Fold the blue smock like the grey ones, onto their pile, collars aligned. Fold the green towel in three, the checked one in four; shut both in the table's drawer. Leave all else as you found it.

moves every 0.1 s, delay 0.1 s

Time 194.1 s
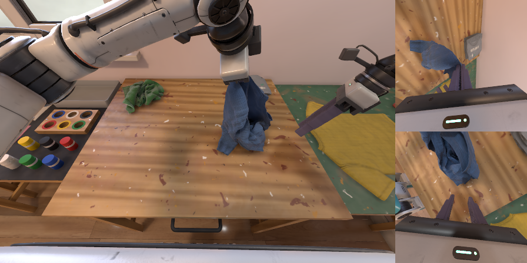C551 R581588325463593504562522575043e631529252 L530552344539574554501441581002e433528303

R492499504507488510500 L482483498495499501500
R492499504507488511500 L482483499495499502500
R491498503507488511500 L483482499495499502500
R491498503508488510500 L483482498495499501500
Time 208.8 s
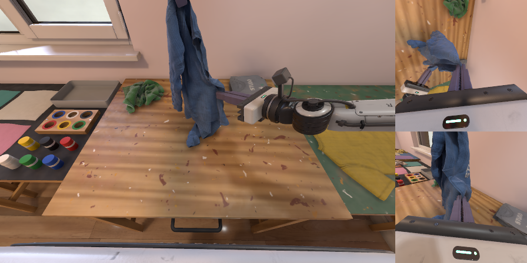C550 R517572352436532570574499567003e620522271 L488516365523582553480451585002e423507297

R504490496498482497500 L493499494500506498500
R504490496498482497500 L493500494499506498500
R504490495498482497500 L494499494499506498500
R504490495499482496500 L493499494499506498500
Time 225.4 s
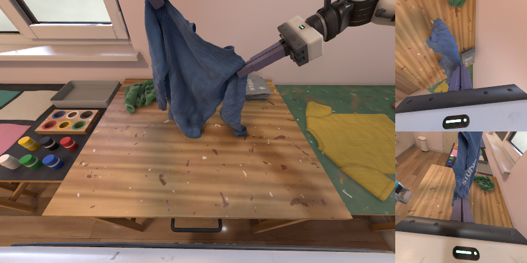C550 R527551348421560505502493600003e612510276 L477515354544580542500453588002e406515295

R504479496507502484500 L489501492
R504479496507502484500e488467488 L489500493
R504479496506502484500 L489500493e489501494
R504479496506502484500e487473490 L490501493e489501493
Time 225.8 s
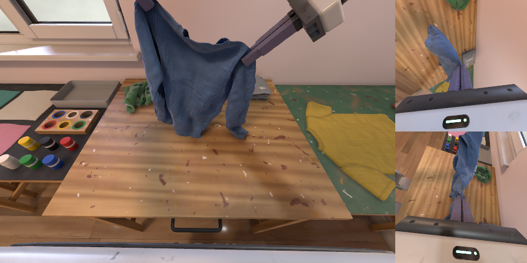C551 R529542346437577515502482598003e608496271 L472515351544579542500453588002e402517293

R504479496507502484500e486476490 L491500493500501499500
R503479497507504484500e484475489 L492500494500502498500
R503479498507505485500e484478490 L493500494500502496500
R503478499507505485500e485481492 L493501494500502496500
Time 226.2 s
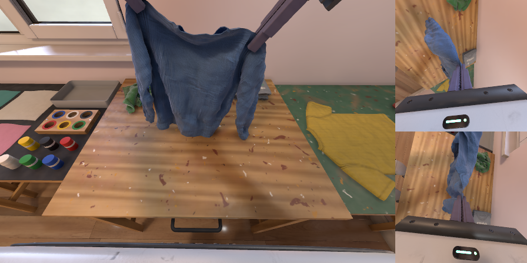C551 R531532345459587526501472596003e602484266 L468515348547578541501453588002e397518290

R503479499507506485500e484484494 L494501495500502496500
R503479499508506485500e483485495 L494500495500503496500
R502479499508505486500e483487496 L494501495499503496500
R502481499506505487500e483489498 L495500495499502496500
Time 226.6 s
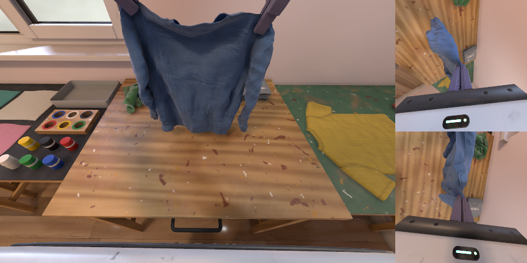C551 R532523344481590539502461592003e595477263 L466516346553575539501453588002e393522288

R502484499505505488500e483489498 L496500496500501497500
R501487499505503491500 L496500497500501497500
R501491499504502494500 L497500498500501498500
R501496500
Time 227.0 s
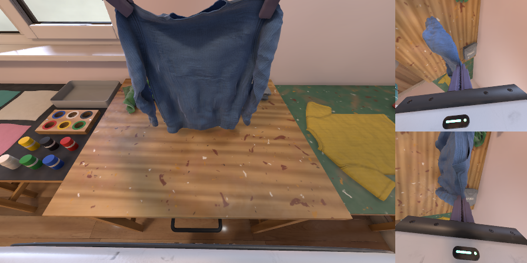C550 R533517344498588547500453589003e588472262 L464516344557572538500454589002e390524286

R501499500500501499500
L500500500
R499500500
hold
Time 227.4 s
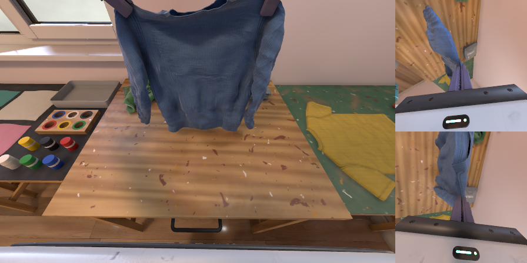C551 R533516344500588547501453588003e587471261 L464516344558572538500453589002e389525286

hold
hold
hold
hold
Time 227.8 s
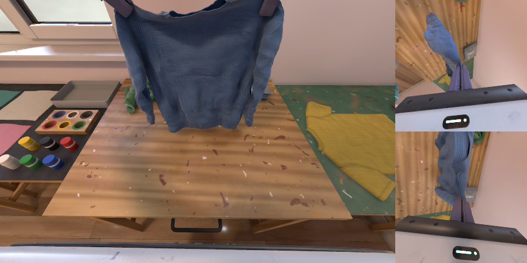C551 R533516344500588547501453588003e586471262 L464516344557573538500453589002e389525286

hold
hold
hold
hold
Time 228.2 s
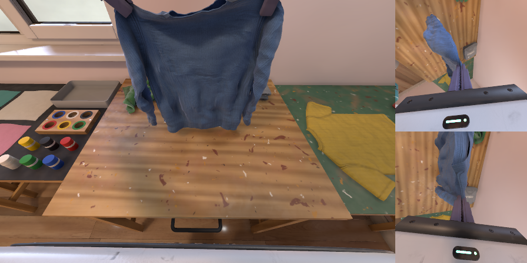C551 R533516344500588547501453588003e586471262 L464516344557573538500453589002e389525286

hold
hold
hold
hold
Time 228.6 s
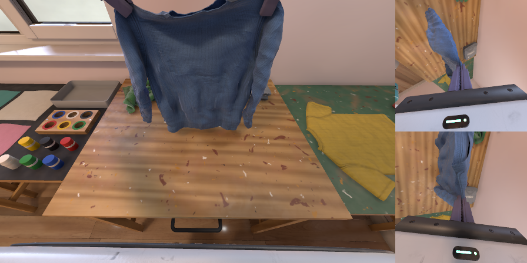C551 R533516344500588547501453588003e586471262 L464516344557573538500453589002e389525286

hold
hold
hold
hold
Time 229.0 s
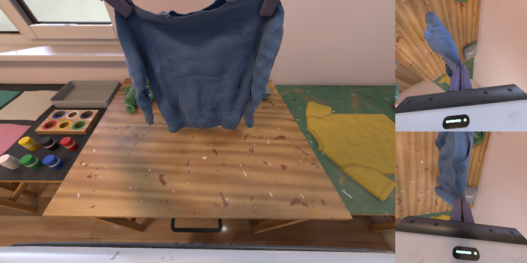C551 R533516344500588547501453588003e586471262 L464516344557573538500453589002e389525286

hold
hold
hold
hold
